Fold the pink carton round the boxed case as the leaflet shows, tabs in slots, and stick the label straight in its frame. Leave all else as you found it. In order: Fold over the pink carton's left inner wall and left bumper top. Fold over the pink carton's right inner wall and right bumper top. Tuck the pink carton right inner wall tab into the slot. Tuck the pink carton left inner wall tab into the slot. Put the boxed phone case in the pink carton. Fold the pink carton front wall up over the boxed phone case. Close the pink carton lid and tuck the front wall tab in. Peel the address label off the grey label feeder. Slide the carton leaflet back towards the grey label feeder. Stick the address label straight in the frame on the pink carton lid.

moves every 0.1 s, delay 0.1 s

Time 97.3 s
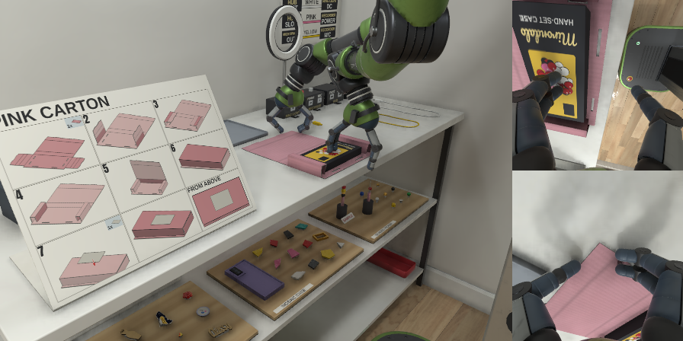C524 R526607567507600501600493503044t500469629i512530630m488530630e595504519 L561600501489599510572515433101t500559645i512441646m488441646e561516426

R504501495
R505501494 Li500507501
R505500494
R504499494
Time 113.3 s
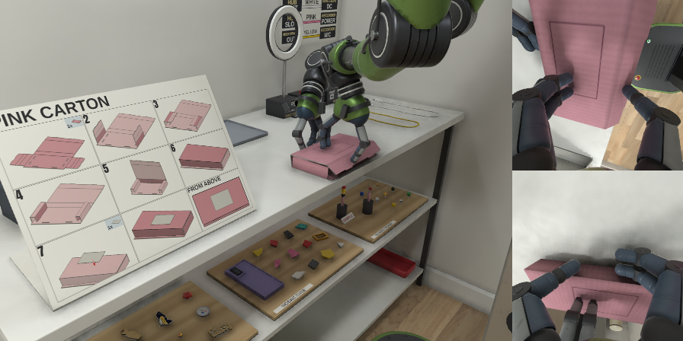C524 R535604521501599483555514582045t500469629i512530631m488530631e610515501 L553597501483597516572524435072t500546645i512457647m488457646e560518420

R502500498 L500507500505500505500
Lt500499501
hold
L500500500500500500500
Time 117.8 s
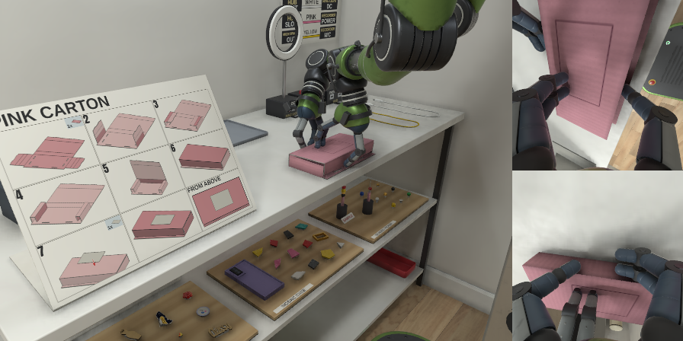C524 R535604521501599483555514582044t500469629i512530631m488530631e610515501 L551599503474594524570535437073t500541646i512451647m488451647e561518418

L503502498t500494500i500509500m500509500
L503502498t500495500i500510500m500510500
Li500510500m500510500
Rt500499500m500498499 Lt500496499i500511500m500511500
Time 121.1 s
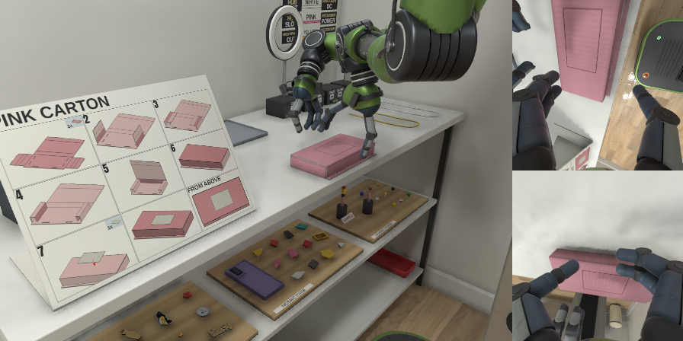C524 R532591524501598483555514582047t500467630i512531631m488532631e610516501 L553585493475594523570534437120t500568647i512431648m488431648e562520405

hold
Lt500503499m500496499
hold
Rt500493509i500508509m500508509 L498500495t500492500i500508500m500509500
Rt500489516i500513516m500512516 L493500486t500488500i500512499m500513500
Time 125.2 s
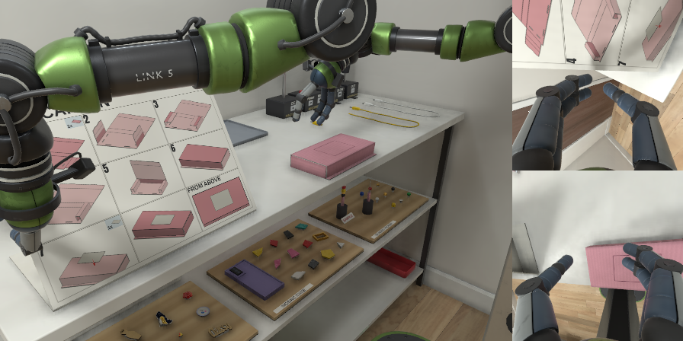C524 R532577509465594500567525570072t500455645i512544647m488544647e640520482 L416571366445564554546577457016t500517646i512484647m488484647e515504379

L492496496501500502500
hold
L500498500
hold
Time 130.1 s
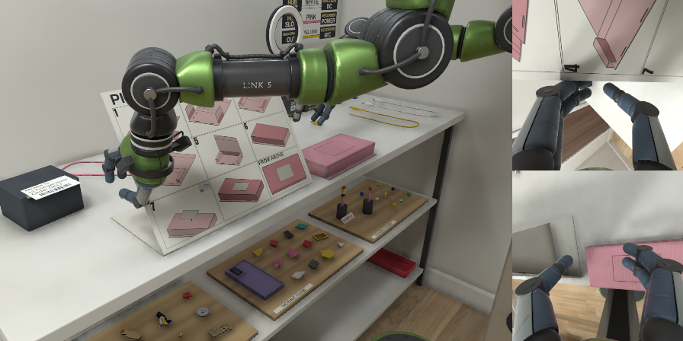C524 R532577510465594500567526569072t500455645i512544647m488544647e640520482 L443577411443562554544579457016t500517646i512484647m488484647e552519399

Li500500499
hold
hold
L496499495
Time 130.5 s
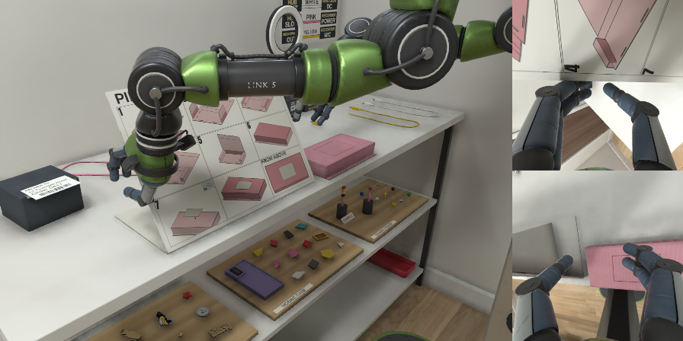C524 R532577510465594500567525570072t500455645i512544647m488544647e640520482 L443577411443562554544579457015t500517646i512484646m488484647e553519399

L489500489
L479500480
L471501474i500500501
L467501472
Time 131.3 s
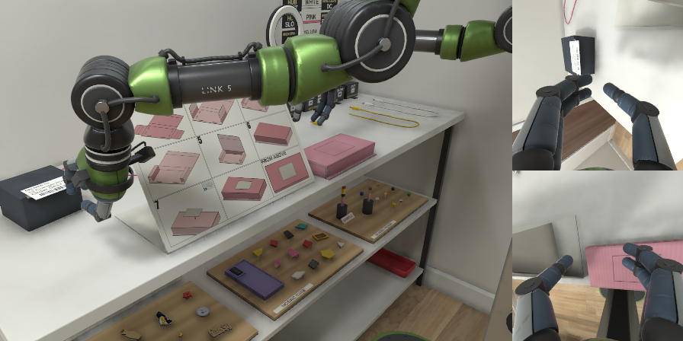C524 R532577510465594500567525570072t500455645i512544647m488544647e640520482 L426578401442560554544580459016t500517646i512484647m488484647e534515395

L464501524502494503500
L464502528503494503500
L464502528503494503500
L469501524502495503500
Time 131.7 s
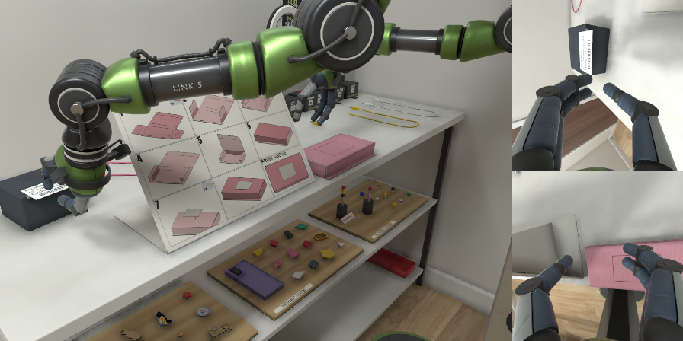C524 R532577510465594500567526569072t500455645i512544647m488544647e640520482 L413579409436557552544582464016t500517646i512484647m488484647e524512396

L476500518502496503500
L486499511
L493499506
hold
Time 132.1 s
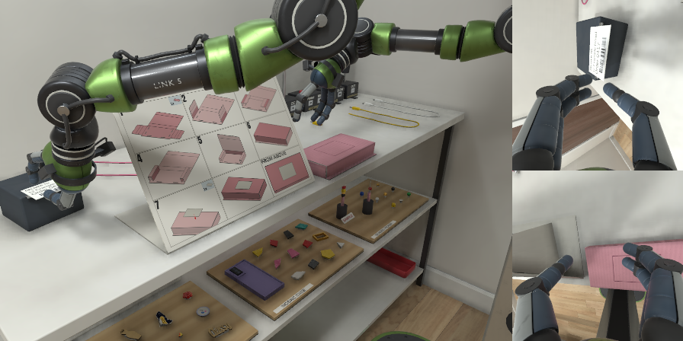C524 R532577510465594500567525570072t500455645i512544647m488544647e640520482 L407580414433554551543584467016t500517646i512484647m488484647e519509397

hold
hold
hold
L501504502502499504500
L501510504505498508500
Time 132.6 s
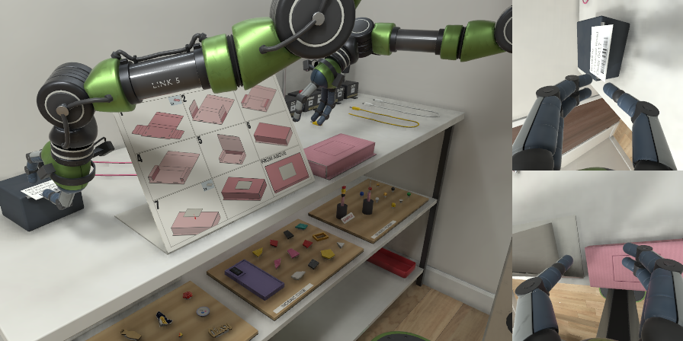C524 R532577510465594500567525569072t500455645i512544647m488544647e640520482 L406580414433554551542584467016t500517646i512484647m488484647e519509397

L501516506509497513500
L500519507511497516500
L498518508510497515500
L496515507508497513500
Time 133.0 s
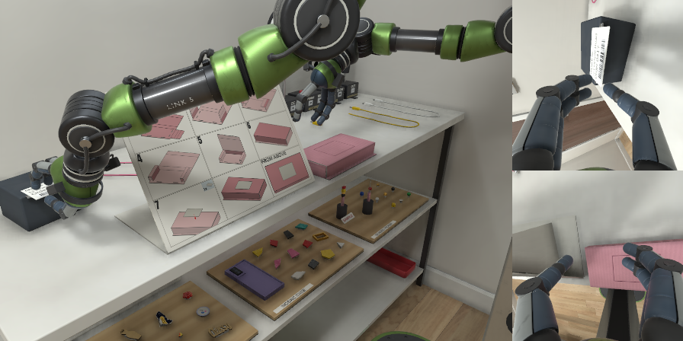C524 R532577510465594500567526569072t500455645i512544647m488544647e640520482 L405586417424537554530593478016t500517646i512484647m488484647e519509397

L493510508505497508500
L491506509
L491502509
L492501508
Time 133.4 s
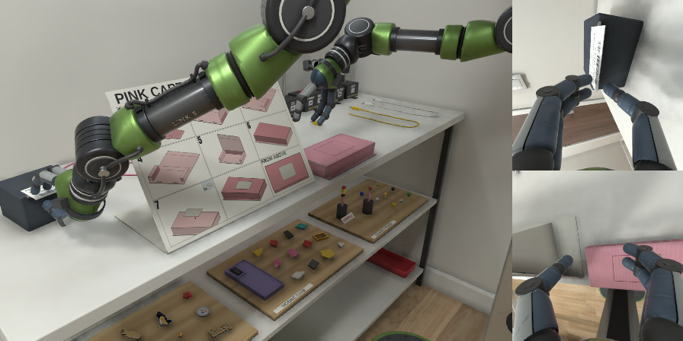C524 R532577510465594500567525569072t500455645i512544647m488544647e640520482 L402588419420529553524596483016t500517646i512484647m488484647e514506397

hold
hold
hold
L501498500
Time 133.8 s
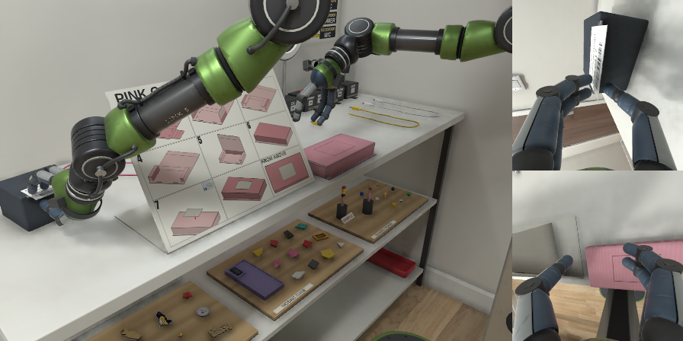C524 R532577510465594500567525570072t500455645i512544647m488544647e640520482 L401589420421529553524596483016t500517646i512484647m488484647e511504398

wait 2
Lt500495500i500506500m500506500
hold
Lt500495500i500506500m500506500
Lt500495500i500506500m500507500
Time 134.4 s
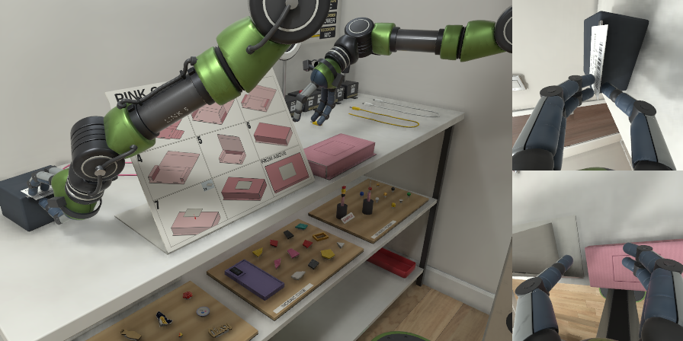C524 R532577510465594500567525569072t500455645i512544647m488544647e640520482 L401589420421529553524596482006t500512646i512489647m488489647e511504398

Lt500495500i500506500m500506500
Lt500495500i500505499m500505499
Lt500497498m500504498
Lt500492496i500508496m500508496
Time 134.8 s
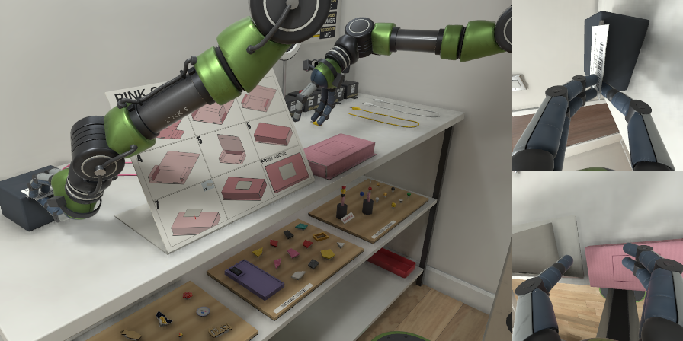C524 R532577510465594500567526570072t500455645i512544647m488544647e640520482 L401588420420529553524596483000t500509646i512492648m488493648e511504398

Lt500487493i500512494m500513494
Lt500486492i500513493m500513493
Lt500487493m500514493
Li500513494
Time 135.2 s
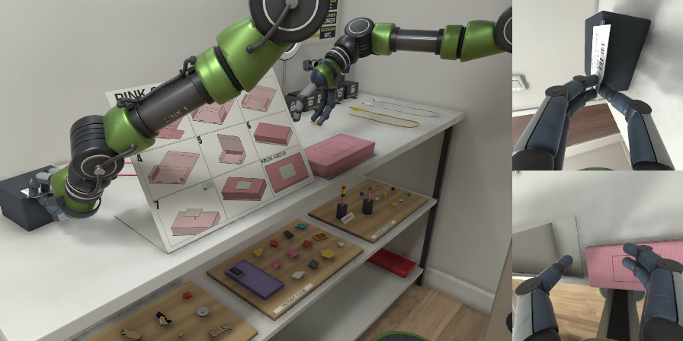C524 R532577510465594500567526569072t500455645i512544647m488544647e640520482 L400588421420529553523596483000t500506644i512493646m488494647e511504398

Lt500488494
L503499500
hold
L503498500
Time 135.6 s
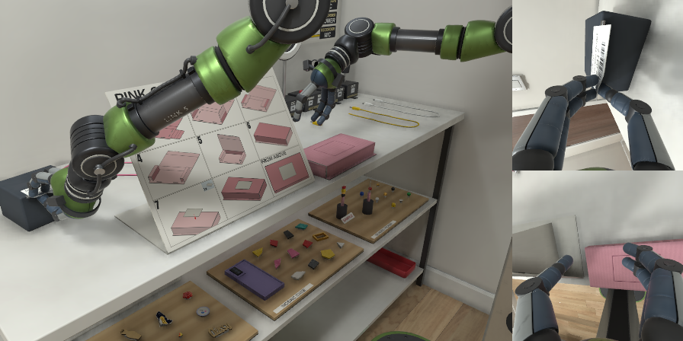C524 R532577510465594500567526569072t500455645i512544647m488544647e640520482 L400588421420529553523596483000t500506644i512494646m488494647e511504398

L503497499
L503497499
L503496499
L503496499
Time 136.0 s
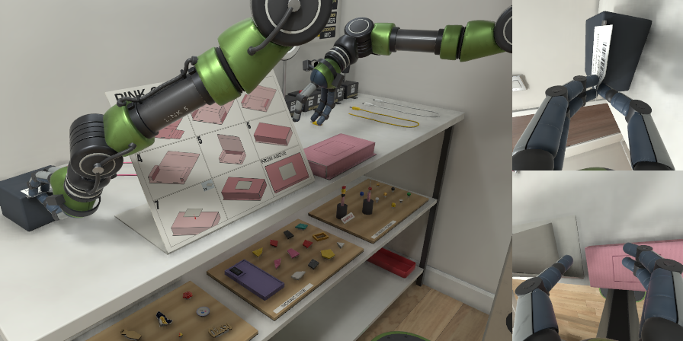C524 R532577510465594500567525569072t500455645i512544647m488544647e640520482 L400588421421530553524596482000t500506644i512494646m488494647e512505398

L503495499
L503495499499500500500
L503495499
L503495499
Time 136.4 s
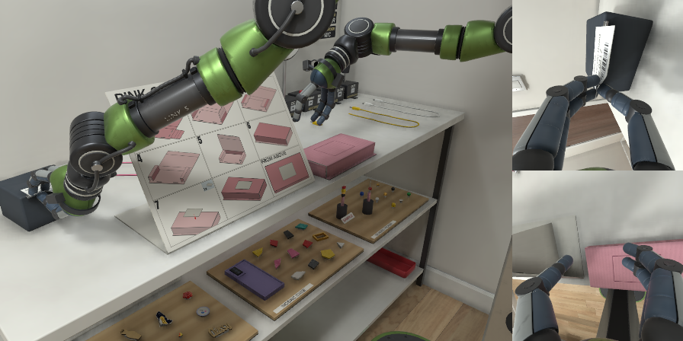C524 R532577510465594500567525569072t500455645i512544647m488544647e640520481 L400587421421530553524595482000t500507644i512495646m488494647e513506398

L503495499500500500500
L503495499
L503494499
L503494499500500500500i500509496
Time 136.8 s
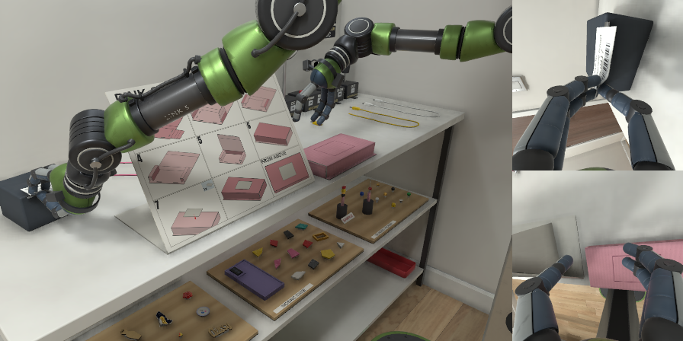C524 R532577510465594500567525569072t500455645i512544647m488544647e640520481 L400587421421531553524595481000t500507644i512496646m488494647e514506398

hold
hold
hold
L502495498
hold
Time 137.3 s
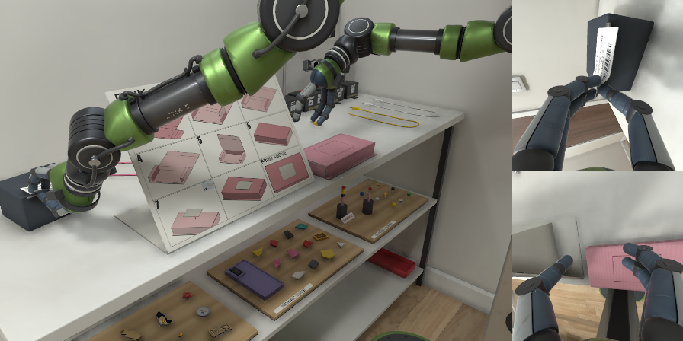C524 R532577510465594500567525570072t500455645i512544647m488544647e640520481 L400586421421531553525595481000t500508645i512497646m488494647e514507398

L501494499
L501493499
hold
L501492499
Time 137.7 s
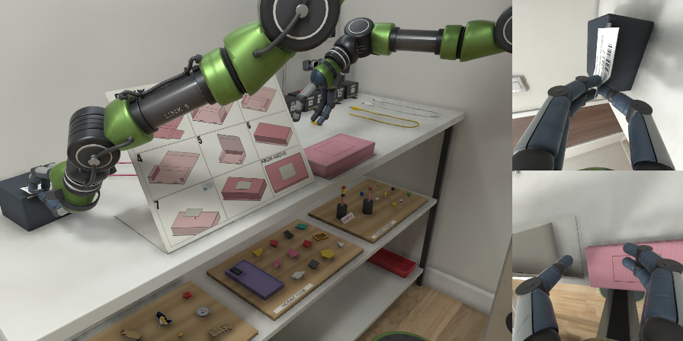C524 R532577510465594500567525569072t500455645i512544647m488544647e640520481 L400586421421531553525595481000t500508645i512497646m488494647e515507398

L500492499
Li500506497m500515493
L500493499
L500493499
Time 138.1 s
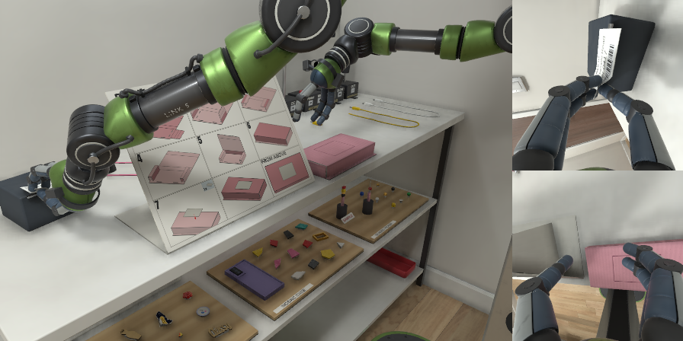C524 R532577510465594500567525569072t500455645i512544647m488544647e640520481 L400585421421531553525595481000t500509645i512498646m488494647e515507398

hold
hold
hold
hold
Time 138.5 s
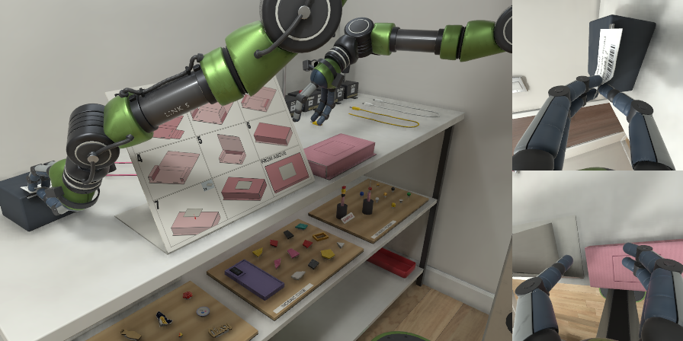C524 R532577510465594500567525569072t500455645i512544647m488544647e640520481 L400585421421531553525595481000t500510645i512498646m488494647e515507398

L500493499
hold
L500492499
L500492499t500484493i500504498
L500492499
L500492499
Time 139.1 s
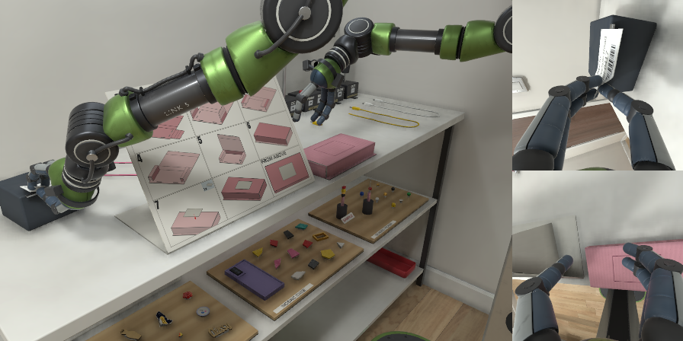C524 R532577510465594500567525569072t500455645i512544647m488544647e640520481 L400584421421531553525595481000t500510645i512498645m488494647e515507398

L500492499
hold
hold
hold
hold
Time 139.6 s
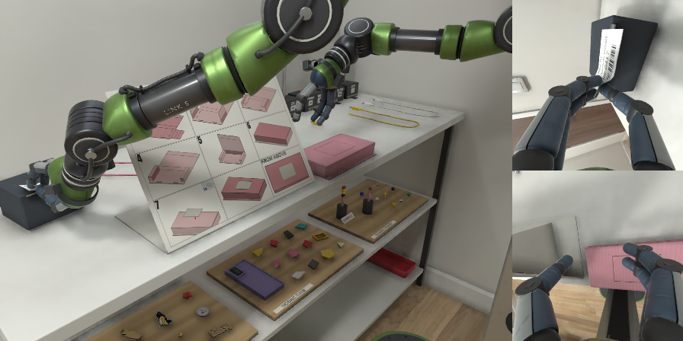C524 R532577510465594500567525569072t500455645i512544647m488544647e640520481 L400584422421531553525595481000t500510645i512498645m488494647e516507398

L500493499
L500492499
Li500503498
L500492499
L500492499
L500492499
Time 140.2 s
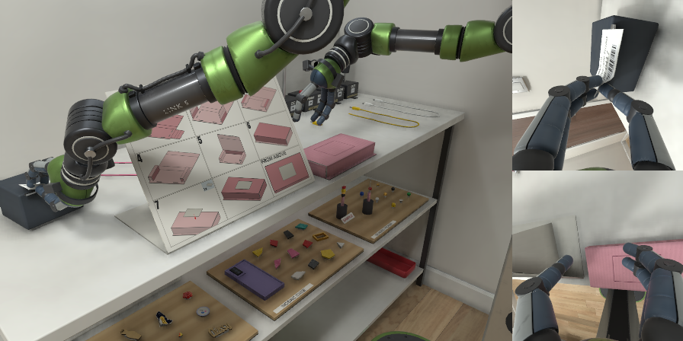C524 R532577510465594500567525569072t500455645i512544647m488544647e640520481 L400583422421531553525595481000t500510646i512498645m488494647e516507398

L501490498t500482491i500502499
hold
hold
hold
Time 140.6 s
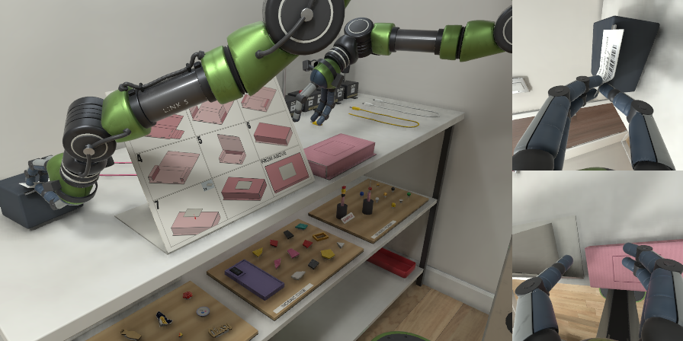C524 R532577510465594500567525569072t500455645i512544647m488544647e640520481 L400583422421532553525595481000t500510646i512498645m488494647e516508398

hold
L502494498498499503500
L502495498496499505500i500501500m500516491
L503496499494499507500
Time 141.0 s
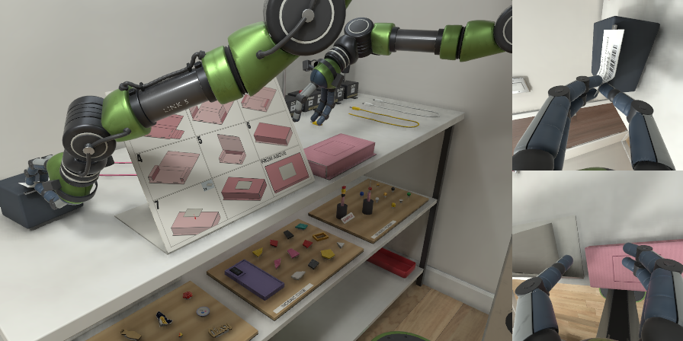C524 R532577510465594500567525569072t500455645i512544647m488544647e640520481 L400582422421532553525595480000t500510646i512498645m488494647e517508399

L503497499493500508500
L503497499492500509500
L503497500492500509500
L503496500491499510500
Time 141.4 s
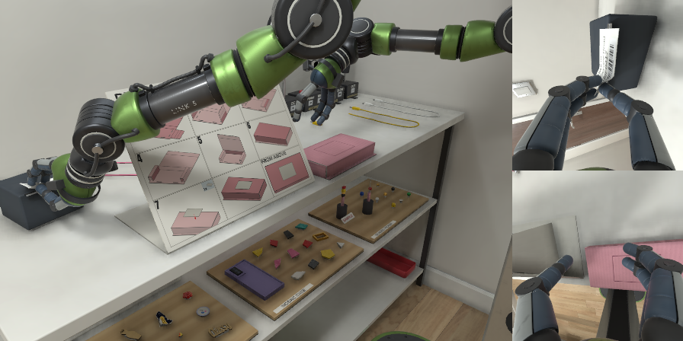C524 R532577510465594500567525570072t500455645i512544647m488544647e640520481 L401583422419530550517594471000t500510645i512497646m488494647e520510400

L502495500491499510500
L503496500491499509500
L503495500492500509500
L502495500492500508500
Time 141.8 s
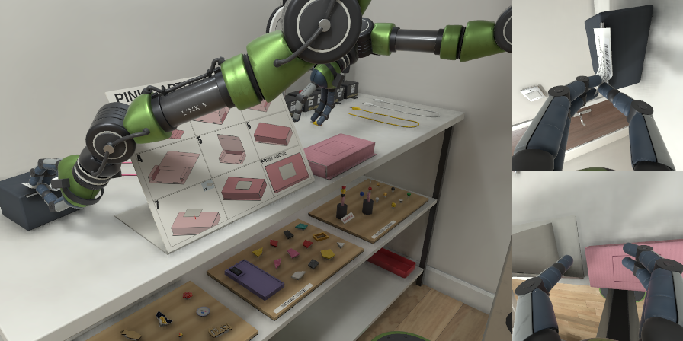C524 R532577510465594500567525569072t500455645i512544647m488544647e640520481 L401583422416527547508592461000t500509645i512497646m488494647e524511401

L502495500493500508500
hold
hold
hold
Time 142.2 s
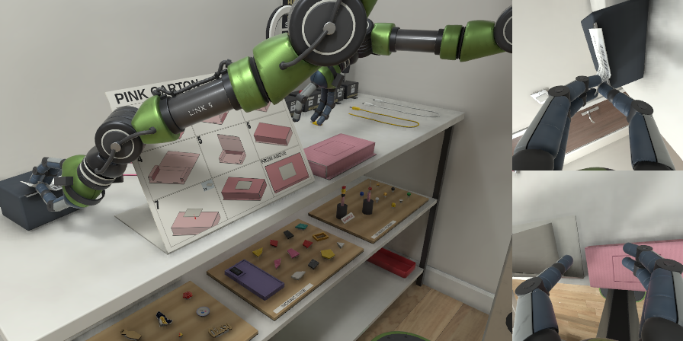C524 R532577510465594500567525569072t500455645i512544647m488544647e640520481 L401583422415525546501589455000t500509645i512497646m488494647e525512402

hold
hold
L502496499
L503497499
L504497498501500500500
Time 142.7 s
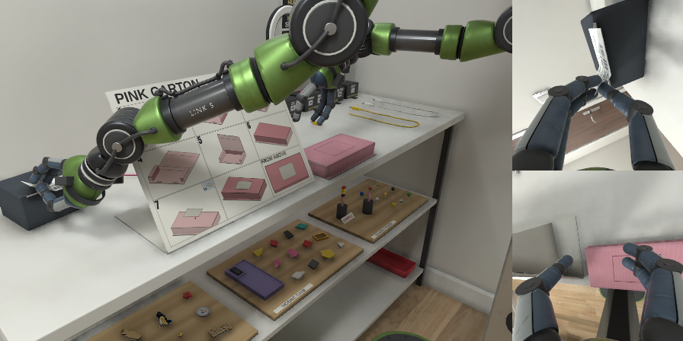C524 R532577510465594500567525570072t500455645i512544647m488544647e640520481 L401583422414524545501589454000t500509645i512497646m488494647e525512402

L504497498502500500500
L504497497502500499500
L505496497
L505497497502500499500
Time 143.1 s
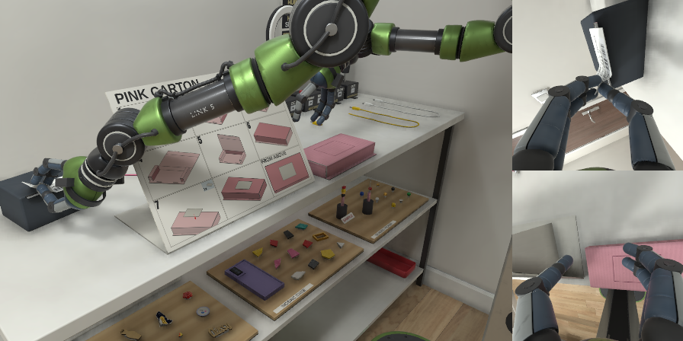C524 R532577510465594500567525570072t500455645i512544647m488544647e640520481 L401582421414524546501590456000t500506643i512494647m488494647e526512401

Lt500488495i500508497m500517491
Li500511495
L502501500i500513494m500515492
hold
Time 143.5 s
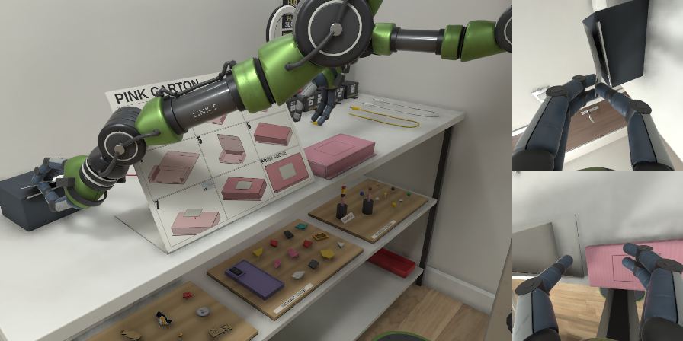C524 R532577510465594500567526570072t500455645i512544647m488544647e640520482 L402583421415524546502590457000t500505644i512492648m488495646e526512401

hold
L502500500
R502499500
L502499500
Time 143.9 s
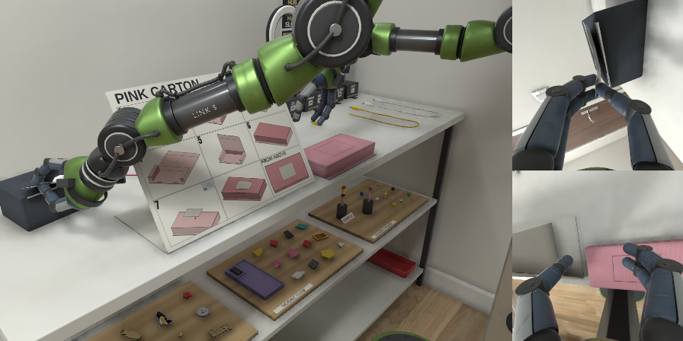C524 R532577510465594500567526570072t500455645i512544647m488544647e640520482 L403583421415524546502590457000t500505644i512492648m488495646e526512401

L501497498501499499500
R500499500 L501493496503499496500
R500499499 L500488492505499492500
R499499498 L500483487507499488500
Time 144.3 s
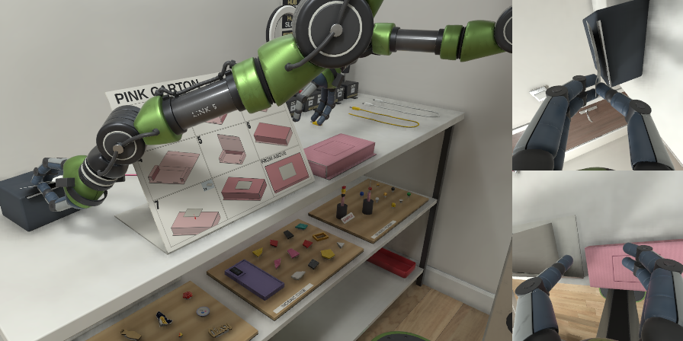C524 R532577510465594500567526569072t500455645i512544647m488544647e640520482 L402582420415526546506591459000t500505644i512492648m488495646e526513401

R498499497 L503480481506500484500t500489495i500514494
R497499496 L508482473504503482500
R497499496 L514485467502506480500
R497499495 L518487461500508479500
